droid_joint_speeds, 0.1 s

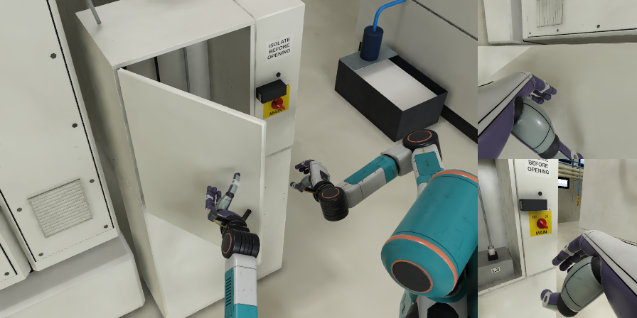R joints -4 76 -17 139 -2 -110 146, 387 -457 1079, 64 -32 -69, -12 -94 32, 42, tips 15 19 122, 21 76 123, 4 76 123, -12 76 120, -28 78 107. L joints 71 12 -73 92 -138 31 -14, 557 -250 1220, 9 -97 23, -67 12 73, 93, tips 15 10 122, 21 -103 119, 4 -105 123, -13 -106 119, -28 -102 98. Torso joints 497. Camera 266 649 2282, 18 -67 -72, -97 -26 -1

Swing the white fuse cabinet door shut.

[0.11, -0.18, -0.20, 0.00, -0.37, -0.17, -0.04, 0.55, 0.000, 0.000, 0.000, 0.000, 0.000, 0.000, 0.000, 0.000, 0.000, 0.000, 0.000, 0.000, 0.000, 0.000, 0.000, -0.11, -0.19, 0.08, -0.11, -0.17, 0.00, 0.08, 0.00, 0.000, 0.000, 0.000, 0.000, 0.000, 0.000, 0.000, 0.000, 0.000, 0.000, 0.000, 0.000, 0.000, 0.000, 0.000, 0.000]
